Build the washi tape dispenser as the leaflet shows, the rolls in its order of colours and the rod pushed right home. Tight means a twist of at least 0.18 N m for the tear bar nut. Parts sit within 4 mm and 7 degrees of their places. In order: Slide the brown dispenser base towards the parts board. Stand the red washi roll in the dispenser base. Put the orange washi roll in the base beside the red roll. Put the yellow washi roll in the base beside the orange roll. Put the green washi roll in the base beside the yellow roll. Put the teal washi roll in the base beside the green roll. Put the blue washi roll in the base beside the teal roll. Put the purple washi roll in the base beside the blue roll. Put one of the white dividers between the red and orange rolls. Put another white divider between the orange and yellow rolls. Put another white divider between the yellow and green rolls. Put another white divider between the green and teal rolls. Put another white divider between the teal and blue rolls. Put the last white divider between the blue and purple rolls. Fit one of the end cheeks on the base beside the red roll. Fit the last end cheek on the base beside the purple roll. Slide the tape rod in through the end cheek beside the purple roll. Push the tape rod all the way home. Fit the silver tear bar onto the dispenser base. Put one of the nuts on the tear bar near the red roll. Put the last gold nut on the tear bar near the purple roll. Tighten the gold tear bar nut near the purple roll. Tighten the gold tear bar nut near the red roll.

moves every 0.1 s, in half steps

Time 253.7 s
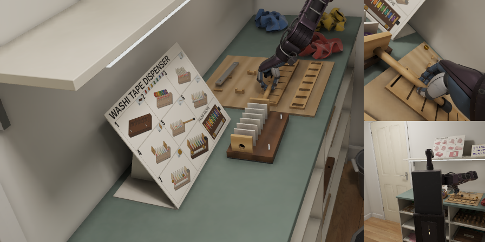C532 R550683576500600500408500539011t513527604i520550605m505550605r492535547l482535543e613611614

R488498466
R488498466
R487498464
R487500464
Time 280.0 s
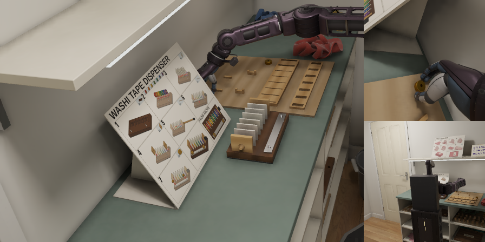C532 R498689587500600500403500474031t512518604i520561605m506561606r491533555l482533550e585636590

Rt500505500i500495500m500494500
R502500499500500500500t500504500i500495500m500495500
Rt501502499i500498499m500498499
Rt501510497i499496499m500496498r500501499l500500498
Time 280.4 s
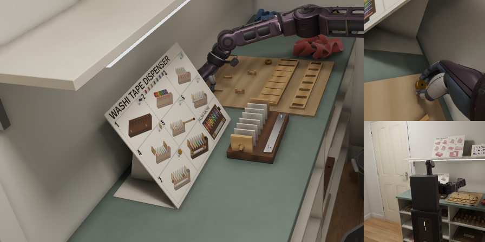C532 R498689587499600500404500473021t512522605i520556605m506556606r491533555l482533550e585636590

R500496498t502517495i499494498m499493497r500500497l501500498
R500490498t502517495i499492498m499492497
R503480497t501517495i499491498r500500498l501500498
R503472497m500491497r500500498
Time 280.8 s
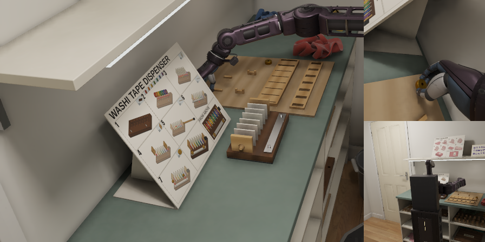C532 R498688587500600500404500473019t513525604i520557605m505556605r492533552l482533548e585635591

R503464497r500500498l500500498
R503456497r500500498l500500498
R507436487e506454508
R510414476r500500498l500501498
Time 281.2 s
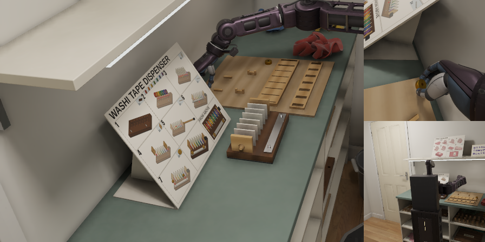C532 R498678586499600500404500473019t512525604i520556605m505555605r492533550l482533545e587628592

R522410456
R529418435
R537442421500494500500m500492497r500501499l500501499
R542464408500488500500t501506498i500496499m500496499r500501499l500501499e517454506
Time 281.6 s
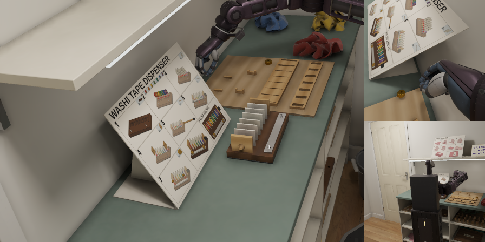C532 R504661573499600501404499472000t513539600i519549603m505548602r492534549l482534544e591616595

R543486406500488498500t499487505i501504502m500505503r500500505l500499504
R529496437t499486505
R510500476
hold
